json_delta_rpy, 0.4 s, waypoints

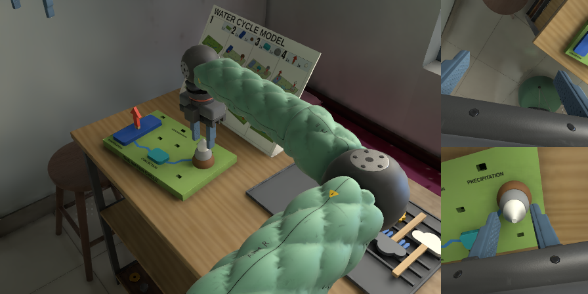R 870 14 96, 0 -1 -100, -25 -97 1, 40. L 875 522 336, 0 0 -100, 0 -100 0, 110. Camera 123 -431 776, 69 36 -63, 47 -88 0

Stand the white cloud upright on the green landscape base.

{"right": {"position": {"x": -0.1, "y": -59.2, "z": 75.7}, "rotation": {"roll": 0.3, "pitch": 4.7, "yaw": -20.2}, "grip": 0.20}, "left": {"position": {"x": 0.0, "y": 0.2, "z": 0.0}, "rotation": {"roll": -0.1, "pitch": 0.0, "yaw": -0.1}}}
